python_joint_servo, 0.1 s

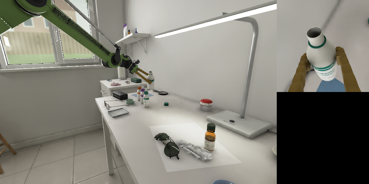R joints 22 52 123 -44 56 -87, 937 -516 150, 30 -75 -60, -91 -3 -42, 53. Torso joints 184. Camera -12 -766 293, 91 34 -24, 34 -94 -4
arm.servo_j([0.381, 0.906, 2.155, -0.774, 0.973, -1.527])
arm.gripper.move(0.053)
torso.move(0.184)

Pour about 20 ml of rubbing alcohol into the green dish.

arm.servo_j([0.336, 0.866, 2.187, -0.764, 0.973, -1.364])
arm.gripper.move(0.048)
